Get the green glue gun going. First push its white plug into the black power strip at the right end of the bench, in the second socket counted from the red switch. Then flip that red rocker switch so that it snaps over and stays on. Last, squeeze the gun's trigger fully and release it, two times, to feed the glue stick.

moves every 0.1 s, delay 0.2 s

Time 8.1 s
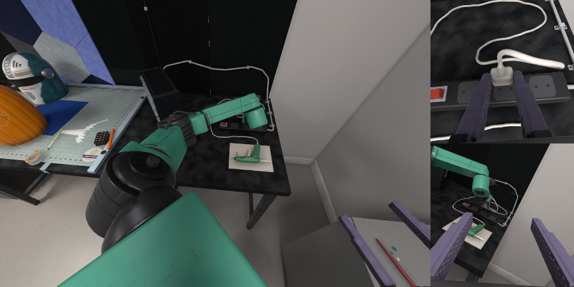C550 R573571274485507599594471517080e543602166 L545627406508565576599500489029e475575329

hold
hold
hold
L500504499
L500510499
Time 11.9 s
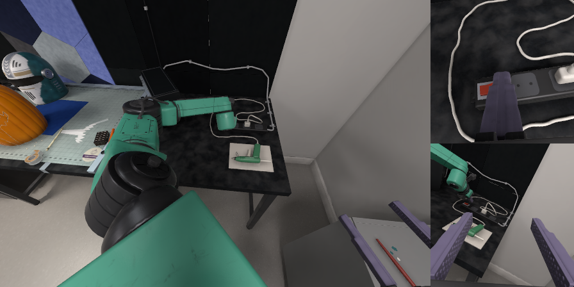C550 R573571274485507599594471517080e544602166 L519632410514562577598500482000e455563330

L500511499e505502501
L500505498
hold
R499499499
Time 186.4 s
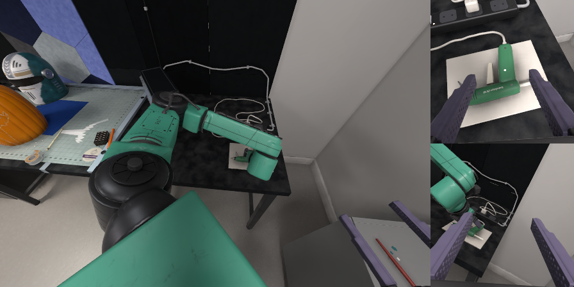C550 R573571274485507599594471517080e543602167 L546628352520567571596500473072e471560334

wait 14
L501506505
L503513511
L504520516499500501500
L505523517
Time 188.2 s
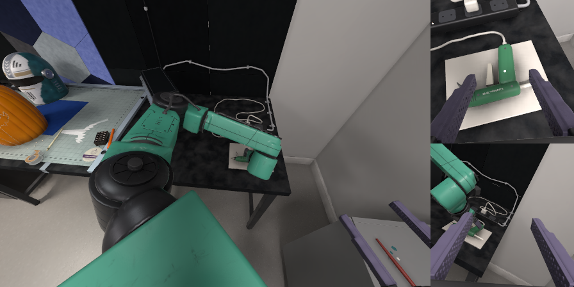C550 R573571274485507599594471517080e543602167 L547630354520567571596500473072e472561334

L504521515
L503517510
L502515508
L501514506
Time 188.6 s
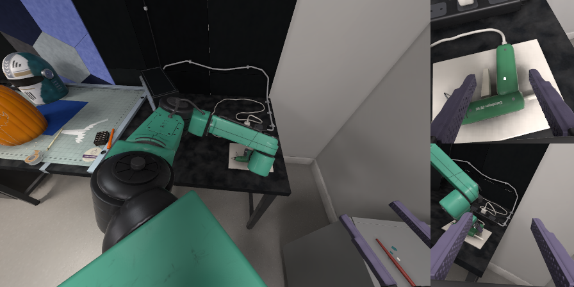C550 R573571274485507599594471517080e543602166 L549639360519568571596501473072e474564333

L500508504
hold
hold
L500499499500500500460
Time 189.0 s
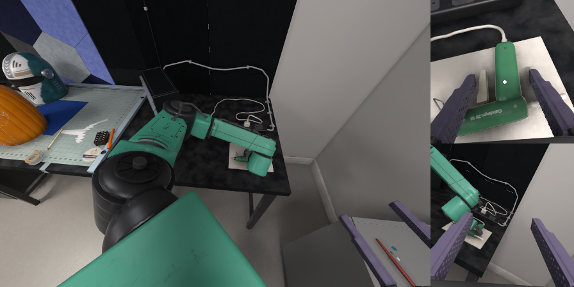C550 R573571274485507599594471517080e543602166 L549644363519568570596500473072e476566332

L500499499500500500460
L499499499500500500460
L499499500500500500460
L499499500500500500490
L499499499500500500490
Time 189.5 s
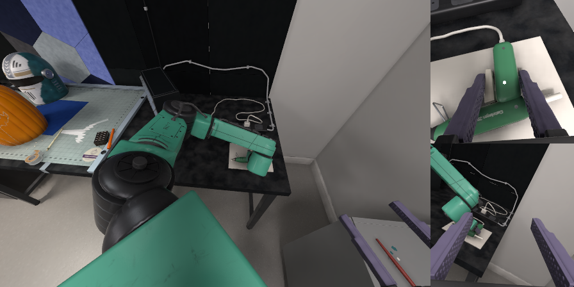C550 R573571274485507599594471517080e543602166 L550644363519568570596500473044e476566333

L499499499500500500490
hold
hold
hold
hold
L500499499500500500522
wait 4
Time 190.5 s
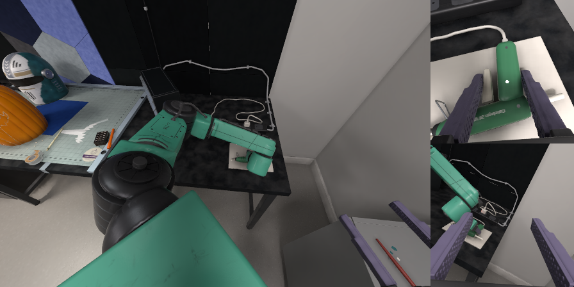C550 R573571274485507599594471517080e543602166 L550644363520568570596500473066e476566332

L499499500
L499499500500500500460
L499499499500500499460
L499499499500500499460
L499499499500500500490
L499499500500500500490
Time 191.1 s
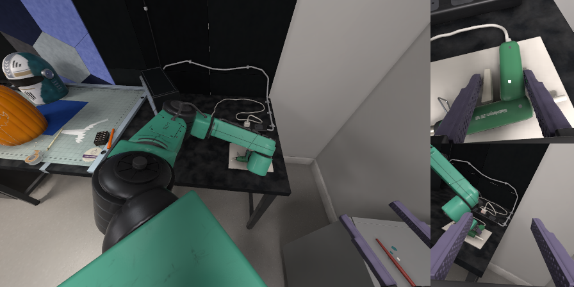C550 R573571274485507599594471517080e543602166 L550644363520568570596500473045e476566333

L500499500500500500490
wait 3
L499499499
hold
hold
L499499499500500500532
hold
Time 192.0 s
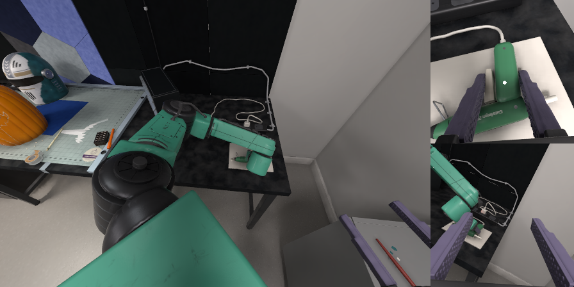C550 R573571274485507599594471517080e543602166 L550644363520568570596500473044e476566333

hold
hold
L499495497
L498488494
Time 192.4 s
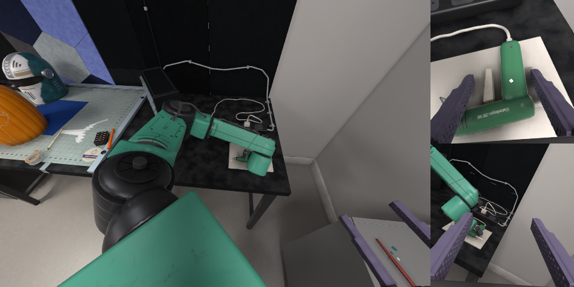C550 R573571274485507599594471517080e543602166 L550644363520568570596500473076e476566333

L497478488500500500504
L495469480
L492463473e494486503
L491459468
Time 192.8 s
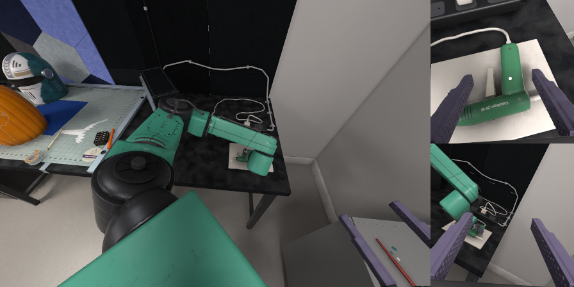C550 R573571274485507599594471517080e543602166 L548635358520569570596500473080e473563333

L491462469
L492469474
L494479482
L497490491
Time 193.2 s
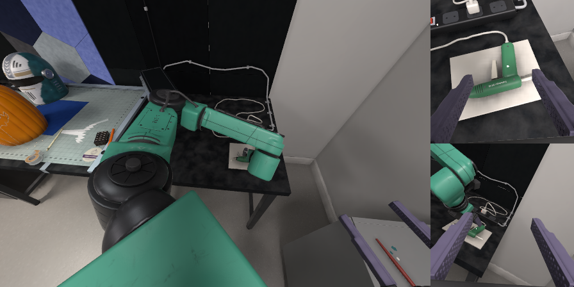C550 R573571274485507599594471517080e543602167 L545620346520568570596500472080e470558335

hold
hold
hold
hold
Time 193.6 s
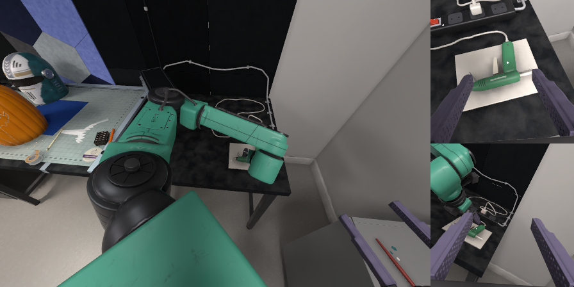C550 R573571274485507599594471517080e543602167 L544618343520569570596500473080e470558335

hold
hold
hold
hold
